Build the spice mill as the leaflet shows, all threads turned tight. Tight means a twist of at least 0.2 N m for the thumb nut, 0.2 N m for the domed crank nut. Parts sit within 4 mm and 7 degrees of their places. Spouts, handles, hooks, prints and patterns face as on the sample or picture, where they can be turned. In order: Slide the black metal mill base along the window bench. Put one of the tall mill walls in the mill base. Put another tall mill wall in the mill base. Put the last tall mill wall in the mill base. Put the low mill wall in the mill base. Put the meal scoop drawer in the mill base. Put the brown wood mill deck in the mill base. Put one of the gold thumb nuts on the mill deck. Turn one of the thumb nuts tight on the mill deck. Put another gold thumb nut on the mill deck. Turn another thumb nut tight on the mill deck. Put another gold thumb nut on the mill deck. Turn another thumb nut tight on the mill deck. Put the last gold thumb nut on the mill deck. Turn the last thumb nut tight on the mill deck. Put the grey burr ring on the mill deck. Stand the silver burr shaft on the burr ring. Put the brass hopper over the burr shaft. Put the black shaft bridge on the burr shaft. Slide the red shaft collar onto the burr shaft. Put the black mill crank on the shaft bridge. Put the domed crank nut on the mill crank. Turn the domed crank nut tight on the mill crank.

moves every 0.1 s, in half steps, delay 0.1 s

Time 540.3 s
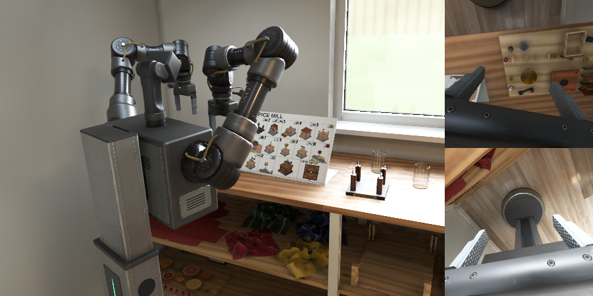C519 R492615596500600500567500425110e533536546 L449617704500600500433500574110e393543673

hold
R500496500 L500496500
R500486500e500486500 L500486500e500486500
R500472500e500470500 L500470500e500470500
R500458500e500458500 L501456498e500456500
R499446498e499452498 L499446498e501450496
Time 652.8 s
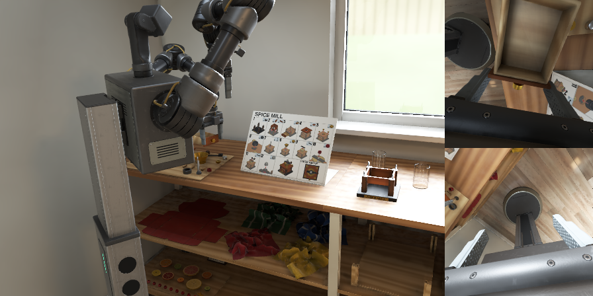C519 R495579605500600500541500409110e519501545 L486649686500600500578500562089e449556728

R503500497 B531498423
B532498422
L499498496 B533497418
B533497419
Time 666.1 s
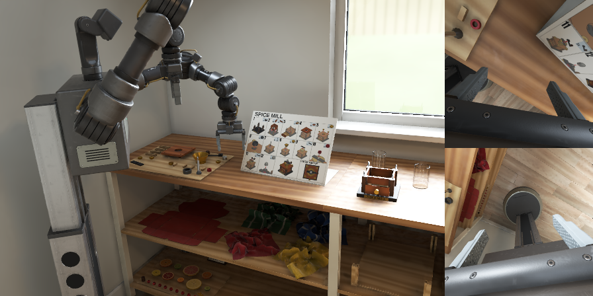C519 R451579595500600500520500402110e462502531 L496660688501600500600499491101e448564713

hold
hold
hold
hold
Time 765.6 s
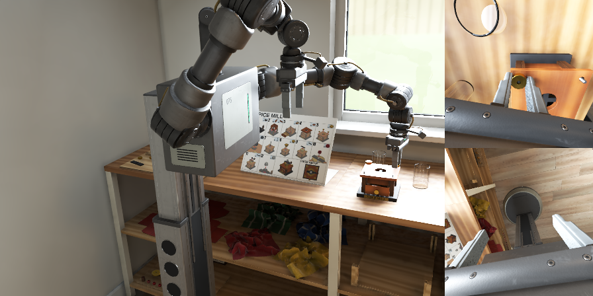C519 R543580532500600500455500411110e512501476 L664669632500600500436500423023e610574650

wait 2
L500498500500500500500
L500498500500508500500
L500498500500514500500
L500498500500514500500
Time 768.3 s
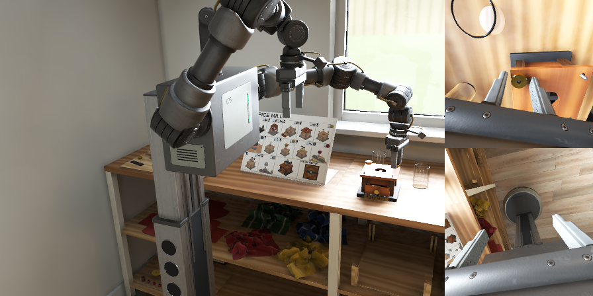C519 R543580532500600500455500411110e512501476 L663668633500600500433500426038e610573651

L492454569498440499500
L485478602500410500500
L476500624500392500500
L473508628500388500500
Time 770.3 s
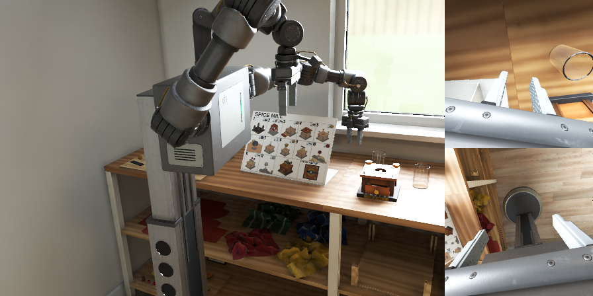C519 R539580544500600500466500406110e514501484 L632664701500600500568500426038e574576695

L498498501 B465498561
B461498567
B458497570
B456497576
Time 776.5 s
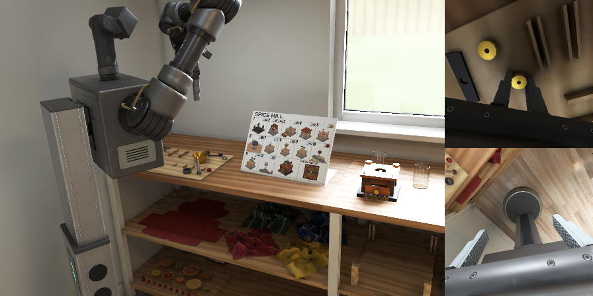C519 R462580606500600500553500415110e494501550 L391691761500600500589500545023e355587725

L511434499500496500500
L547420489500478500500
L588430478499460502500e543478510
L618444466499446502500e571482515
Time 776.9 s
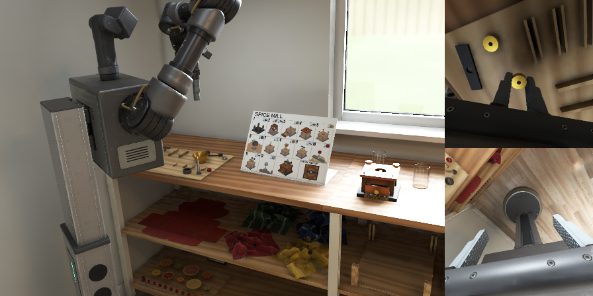C519 R462580606500600500553500415110e494501550 L396680760501600500585499553023e355582725

L631454459499440502500
L631460451498438499500
L627462444498438499500e590478506
L621460437500438500500e595460503
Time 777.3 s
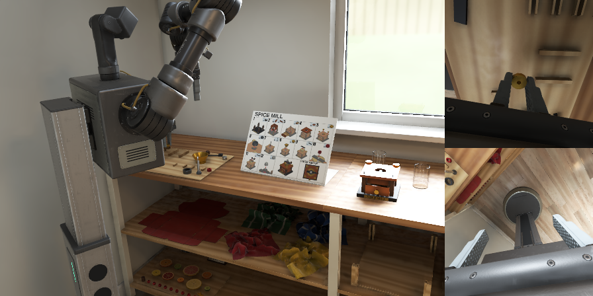C519 R463580606500600500553500415110e494501550 L421671751500600500557500582023e372580727

L620458433500438500500e597456495
L616460426500438500500e594456492
L614460419498436499500e596456485
L606460415500436500500e594456480
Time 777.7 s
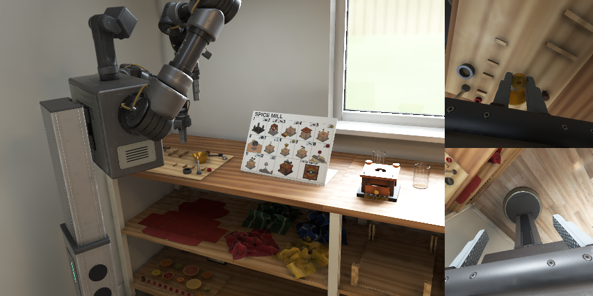C519 R462580606500600500553500415110e494501550 L444663737500600500519500598023e391571725

L599460410500436500500e591462475
L594460407500438500500e586464471
L584462406498442499500e580464467
L567468422498452499500e565474471
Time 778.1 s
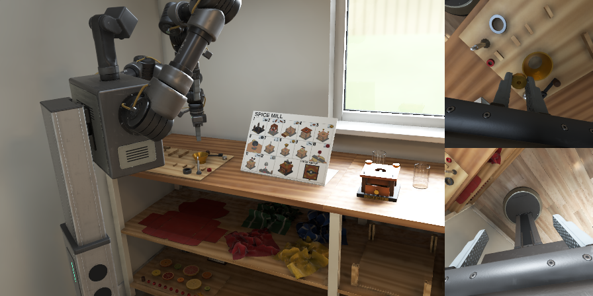C519 R462580606500600500553500415110e494501550 L463656720500600500477500597023e408563719

L547478441498464499500
L525488470500480500500
hold
L500500500
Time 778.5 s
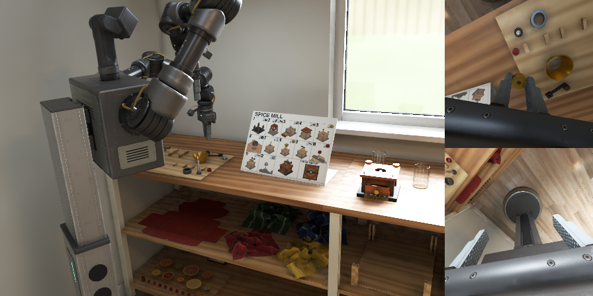C519 R462580606500600500553500415110e494501550 L471652709500600500457500590023e415562716

hold
hold
L500498500 B502500497
B506500489
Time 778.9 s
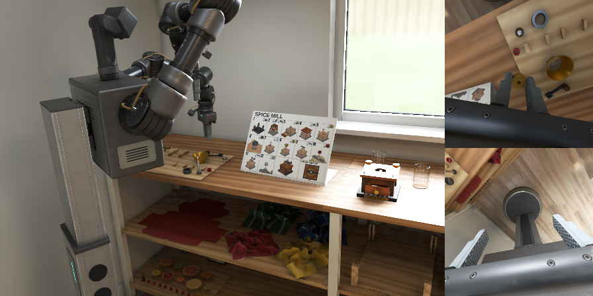C519 R462580606500600500553500415110e495501550 L471652709500600500457500590023e415562716

B513500477
B521499466
L509502498 B529499455
R511502499 B534499447
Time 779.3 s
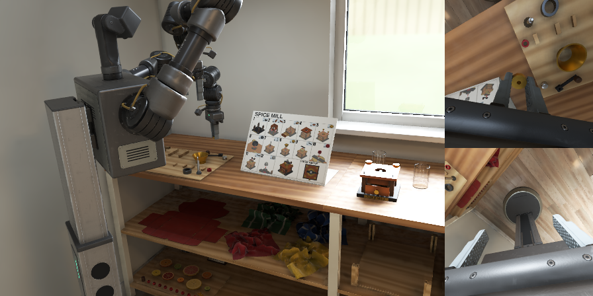C519 R470579603500600500546500411110e499501544 L488651706500600500465500594023e437562718

B538498440
L501500498 B542497430
R499500496 L501498496 B545497425
B547497424
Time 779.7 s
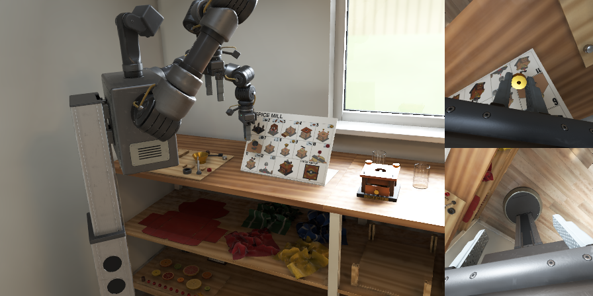C519 R491580596500600500528500404110e508501531 L528652692500600500483500599023e482562713

B548497422
B547497422
B544497426
B541497430
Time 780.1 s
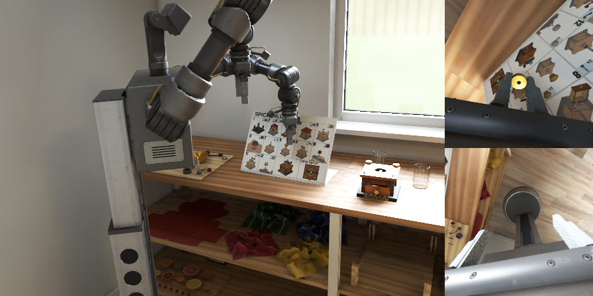C519 R514580581499600500506500400110e515501514 L572652667499600500506500600023e531562698

B538497436
B533498446
B527498457
L496498505 B521499466
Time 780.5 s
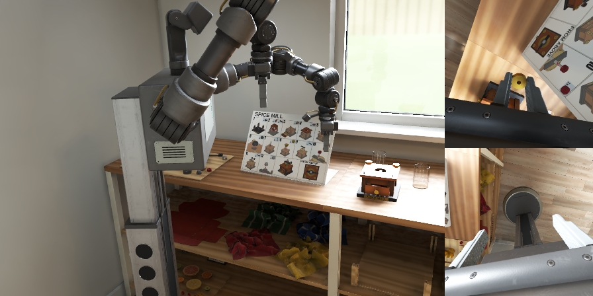C519 R528580565500600500487500401110e517501501 L601652639500600500524500597023e564562679

B514499478
B506499490
R492496506 L493496504
R494498505 L494498505
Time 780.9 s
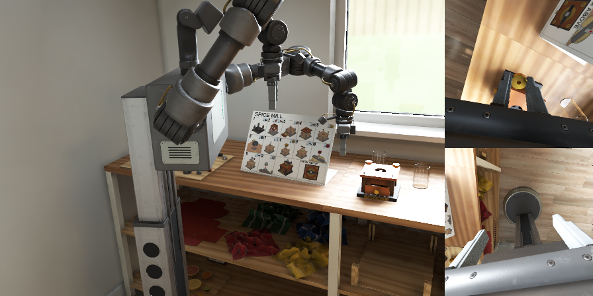C519 R532580561499600500482500402110e518501498 L609652631500600500529500596023e571562675

hold
hold
hold
hold
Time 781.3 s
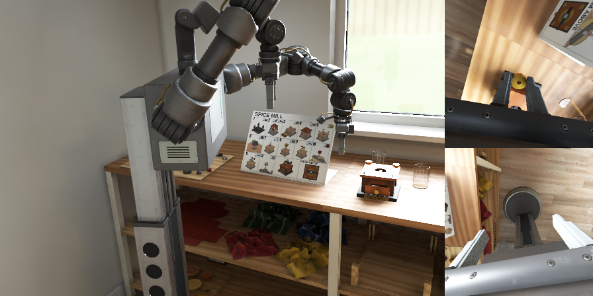C519 R531580561500600500482500402110e517501498 L608652631500600500529500596023e571562675

hold
hold
hold
hold
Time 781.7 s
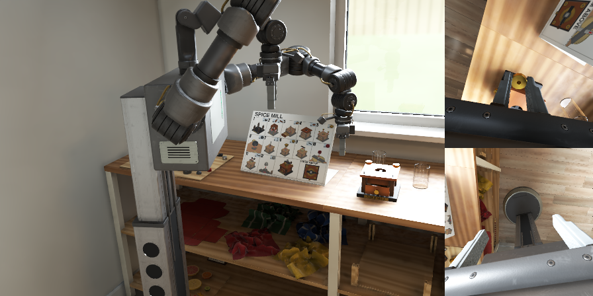C519 R531580561500600500482500402110e517501498 L608652631500600500530500596023e571562675

L525506485500488500500e512496468 B500500500
L551512469500476500500e522500438
L577518452500466500500e529510408
L585522444500460500500
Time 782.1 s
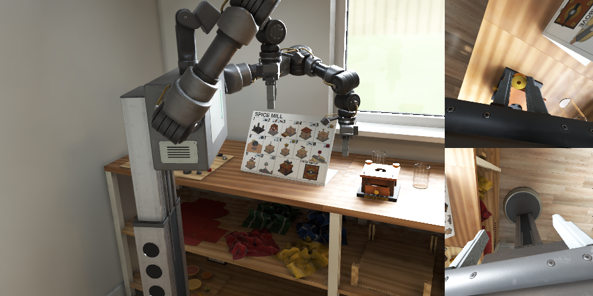C519 R531580561500600500482500402110e517501498 L614653628499600500520500598023e575562664

L575520449501464498500
L555512462501474498500
L529506479501486498500
hold
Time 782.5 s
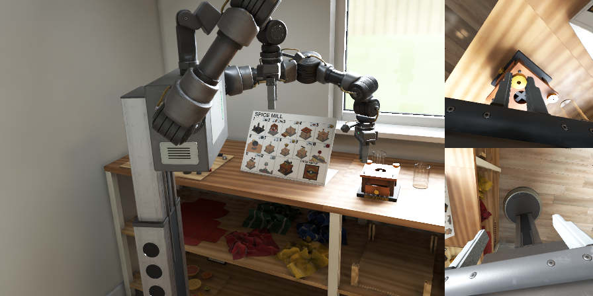C519 R532580561500600500482500402110e517501498 L628657618499600500498500600023e578568648

hold
hold
hold
L501512504499488502500
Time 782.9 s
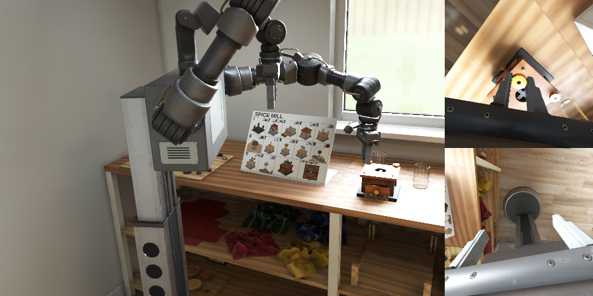C519 R531580561500600500482500402110e517501498 L628657618500600500497500600023e578568648

L499524510499476502500
L498530514499470502500
L499530512500472500500
L499532510500480500500
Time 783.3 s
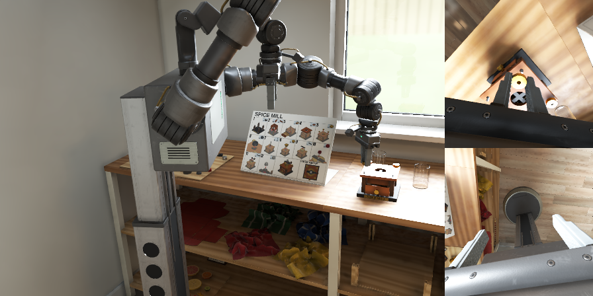C519 R532580561500600500482500402110e517501498 L628662620499600500480500598023e578572649

L499530504500488500500
L499520502
hold
hold
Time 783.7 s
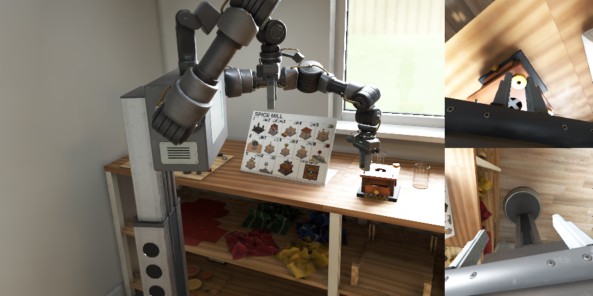C519 R532580561500600500482500402110e517501498 L628666621499600500475500597023e578575649

hold
L498500499
hold
L498504499
L500506500
L500508500
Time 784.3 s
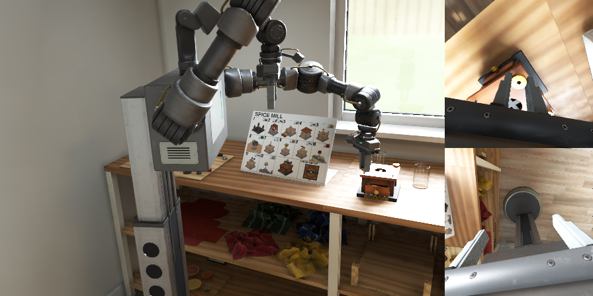C519 R532580561500600500482500402110e517501498 L628667621499600500475500597023e578576649

L500510500
L498510499
L500510500
hold
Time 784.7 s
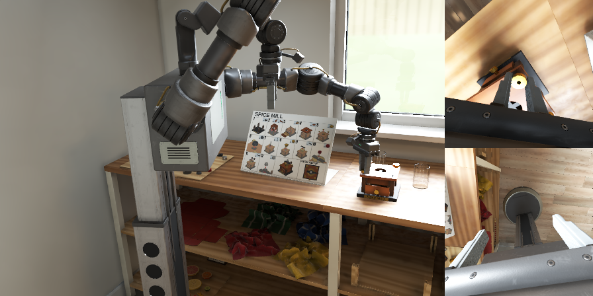C519 R532580561500600500482500402110e517501498 L628668621499600500475500597023e578577648

L500500500
hold
hold
hold
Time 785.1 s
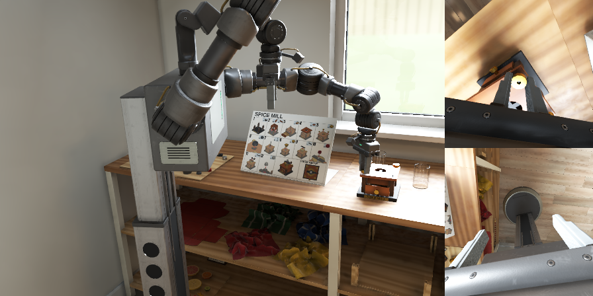C519 R531580561500600500482500402110e517501498 L628668621499600500475500597023e578577648

hold
hold
L500500500501548498500
L500500500501596498500
L500500500499626498500
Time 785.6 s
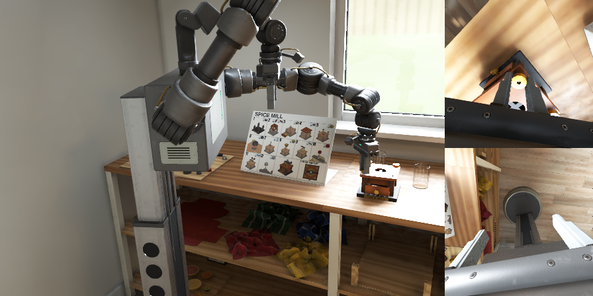C519 R531580561500600500482500402110e517501498 L628669621499600500515500599023e578576648

L500500500501628498500
L500500500500628500500e502488499
L500500500500628500500e502498501
L500500500500628500500
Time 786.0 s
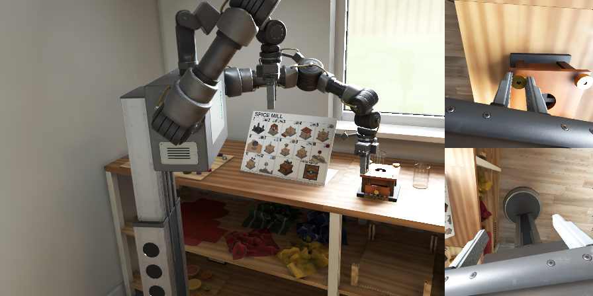C519 R531580561500600500482500402110e517502498 L628669621500600500579500561023e578573648

L500500500500628500500e502498501
L500500500500630500500
L500500500500628500500e501502502
L500500500500628500500e501504502
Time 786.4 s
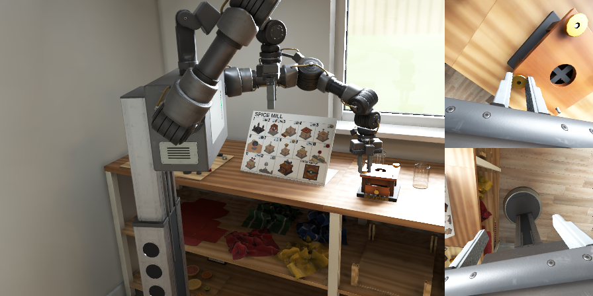C519 R531580561500600500482500402110e517501498 L628669621500600500598500479023e578572648

L500500500500628500500e499506502
L500500500500628500500
L500500500500630500500e499498498
L500500500500628500500e498504499
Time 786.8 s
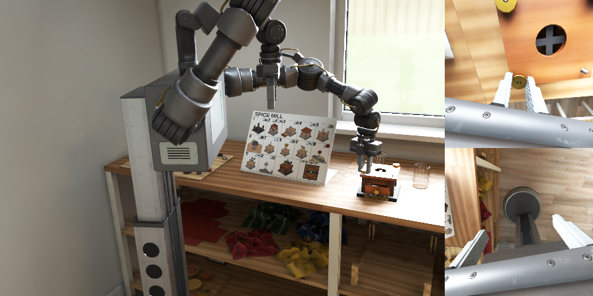C519 R531580561500600500482500402110e517502498 L628669621500600500548500413023e578572648

L500500500500630500500e499504502
L500500500500630500500e500500500
L500500500500630500500e500500500
L500500500500630500500e500498500
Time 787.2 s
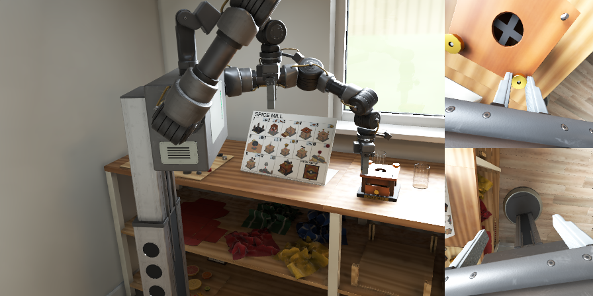C519 R531580561500600500482500402110e517501498 L628669621500600500464500407023e578573648

L500500500500628500500e500498500
L500500500500628500500e500500500
L500500500500628500500e498504499
L500500500500628500500e500502500
